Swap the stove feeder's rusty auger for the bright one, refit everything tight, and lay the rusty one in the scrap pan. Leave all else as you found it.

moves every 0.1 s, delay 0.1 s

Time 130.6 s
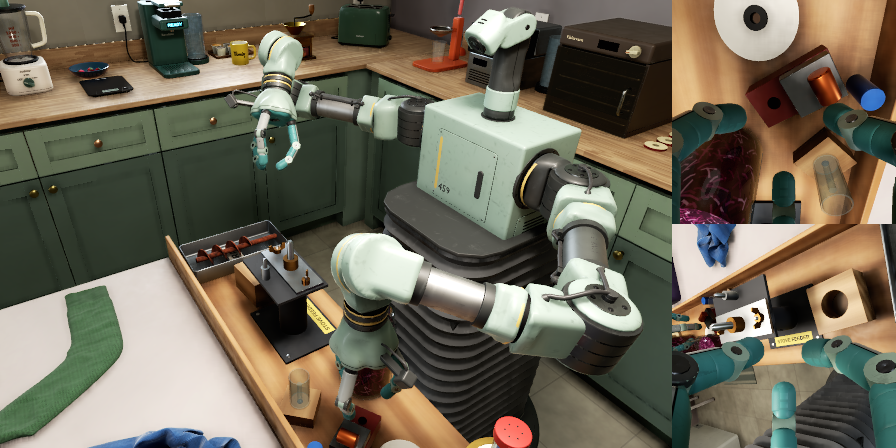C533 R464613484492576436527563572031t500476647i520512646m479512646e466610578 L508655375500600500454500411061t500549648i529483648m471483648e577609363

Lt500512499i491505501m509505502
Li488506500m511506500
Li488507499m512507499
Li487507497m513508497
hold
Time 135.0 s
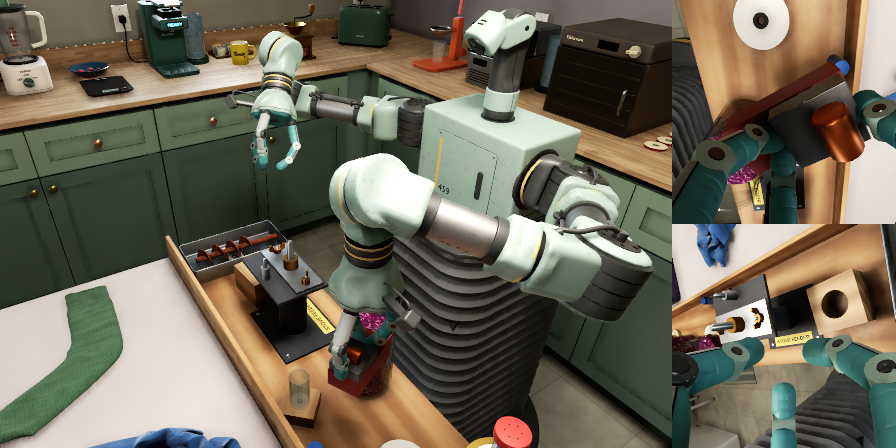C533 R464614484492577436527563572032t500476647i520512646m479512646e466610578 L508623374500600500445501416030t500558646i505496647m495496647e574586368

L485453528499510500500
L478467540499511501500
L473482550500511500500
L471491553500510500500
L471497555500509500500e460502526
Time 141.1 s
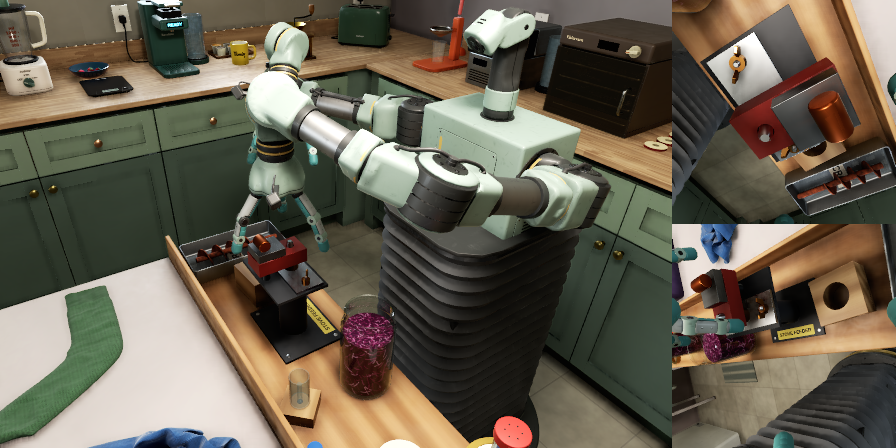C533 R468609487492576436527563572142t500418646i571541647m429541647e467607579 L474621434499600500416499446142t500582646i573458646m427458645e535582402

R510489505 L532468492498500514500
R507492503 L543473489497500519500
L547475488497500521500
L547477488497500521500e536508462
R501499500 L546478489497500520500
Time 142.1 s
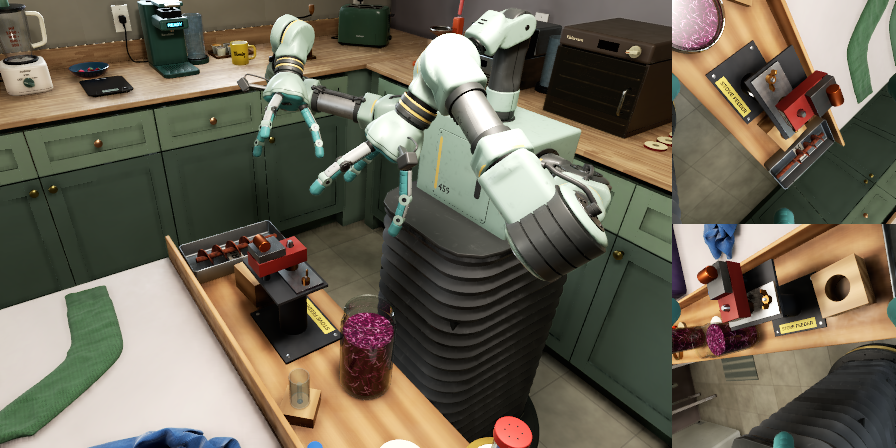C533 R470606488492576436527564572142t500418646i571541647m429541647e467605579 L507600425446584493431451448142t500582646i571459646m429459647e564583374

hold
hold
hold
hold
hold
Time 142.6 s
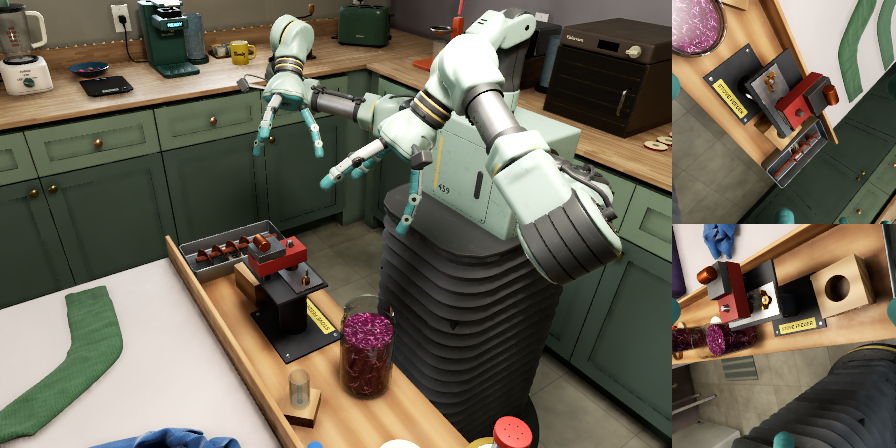C533 R470606488492576436527563572142t500418646i571541647m429541647e467605579 L509599425443582492432448448142t500582646i571459646m429459647e567583372

hold
R502498500
R502498499
hold
hold
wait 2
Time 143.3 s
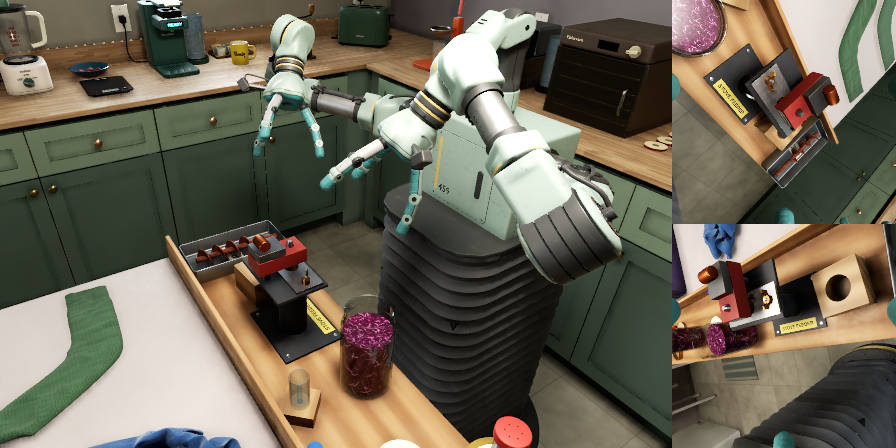C533 R470606488492576436527563572142t500418646i571541647m429541647e467605579 L509599424443582492432448448142t500582646i571459646m429459647e567583372

hold
hold
hold
hold
hold
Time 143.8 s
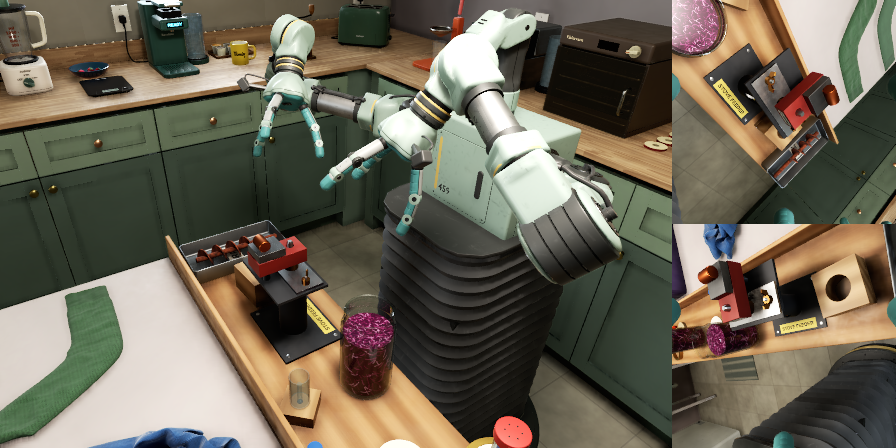C533 R470606488492576436527563572142t500418646i571541647m429541647e467605579 L509599425443582492432448448142t500582646i571459646m429459647e567583373

done
